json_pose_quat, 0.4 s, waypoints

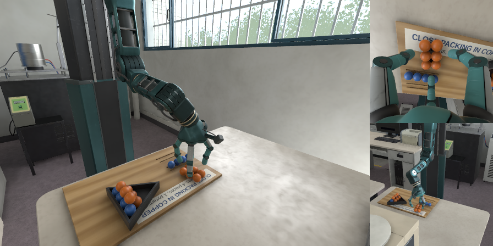R 402 -29 58, 0 0 -100, -56 -83 0, 80, tips 0 -48 153, 41 24 152, -42 24 152. Base. Camera 656 -467 396, -51 79 -35, 84 55 1
{"arm": {"position": [0.402, -0.029, 0.058], "rotation": [0.001, 0.956, -0.295, 0.000], "gripper": 0.080, "thumb": [0.000, -0.048, 0.153], "index": [0.041, 0.024, 0.152], "middle": [-0.042, 0.024, 0.152]}, "base": [0.000, 0.000, 0.000]}

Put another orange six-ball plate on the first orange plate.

{"arm": {"position": [0.402, -0.029, 0.033], "rotation": [0.001, 0.957, -0.291, 0.001], "gripper": 0.074, "thumb": [0.000, -0.044, 0.153], "index": [0.038, 0.022, 0.152], "middle": [-0.039, 0.023, 0.152]}}
